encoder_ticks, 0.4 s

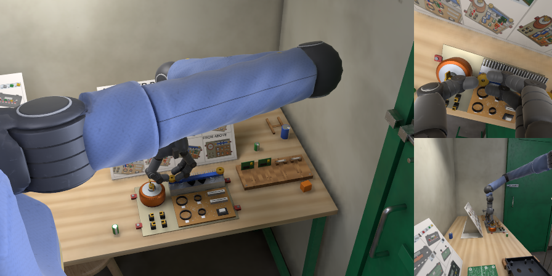R joints 75 77 -102 118 -67 -16 -153, 515 -510 59, 0 1 -100, 19 -98 -1, 13, tips 0 -20 159, 15 16 160, -15 15 161. Torso joints 835. Base. Camera -591 -313 1180, 73 -21 -65, -27 -96 -1
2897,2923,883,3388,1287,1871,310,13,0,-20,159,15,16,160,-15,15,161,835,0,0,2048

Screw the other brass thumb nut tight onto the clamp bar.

2893,2924,887,3387,1290,1871,804,0,0,-4,150,15,2,153,-15,2,154,835,0,0,2048
